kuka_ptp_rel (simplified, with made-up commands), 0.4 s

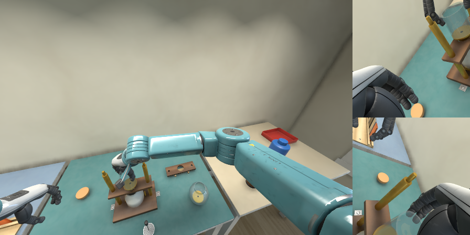R joints 78 9 -87 93 48 -64 44, 468 96 227, 2 -2 -100, 71 70 0, 51, tips 15 13 124, 21 79 125, 4 79 125. L joints 32 85 -43 125 61 -45 26, 411 336 222, 0 -1 -100, -94 35 0, 33, tips 15 -23 124, 21 -70 126, 4 -71 125. Torso joints 368. Base. Camera 135 -25 686, 82 -23 -53, -27 -96 0

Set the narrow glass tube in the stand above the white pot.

R: PTP_REL {A1 -0.91, A2 -0.08, A3 -0.44, A4 -0.58, A5 -0.91, A6 0.77, A7 -0.04}
R: GRIP(36.2)
L: GRIP(32.8)
